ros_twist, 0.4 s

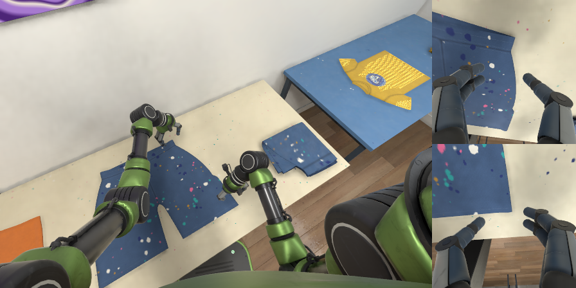R 340 -123 924, 0 0 -100, 34 -94 0, 66, tips 0 -42 145, 12 41 146, -12 41 146. L 660 111 925, 0 0 -100, 50 -87 0, 66, tips 0 42 145, 12 -41 147, -12 -41 147. Base. Head -10 59. Camera 101 -13 1747, 51 -9 -86, -18 -98 0

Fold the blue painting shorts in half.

right_twist: {linear: {x: -0.002, y: 0.000, z: -0.022}, angular: {x: 0.00, y: 0.00, z: 0.00}}
right_gripper: {position: 0.066}
right_thumb: {thumb_x: 0.000, thumb_y: 0.000, thumb_z: 0.000}
right_index: {index_x: 0.000, index_y: 0.000, index_z: 0.000}
right_middle: {middle_x: 0.000, middle_y: 0.000, middle_z: 0.000}
left_twist: {linear: {x: -0.002, y: 0.000, z: -0.022}, angular: {x: 0.00, y: 0.00, z: 0.00}}
left_gripper: {position: 0.067}
left_thumb: {thumb_x: 0.000, thumb_y: 0.000, thumb_z: 0.000}
left_index: {index_x: 0.000, index_y: 0.000, index_z: 0.000}
left_middle: {middle_x: 0.000, middle_y: 0.000, middle_z: 0.000}
cmd_vel: {linear: {x: 0.000, y: 0.000}, angular: {z: 0.000}}
head: {pan: 0.00, tilt: 0.00}
